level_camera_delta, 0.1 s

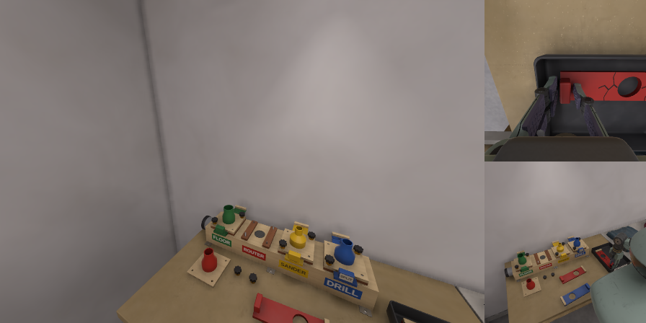R 386 534 116, 0 100 0, 44 0 90, 28. Base. Camera 570, 0 29 96, 100 0 0

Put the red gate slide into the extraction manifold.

R499494500500500500501 B500500500
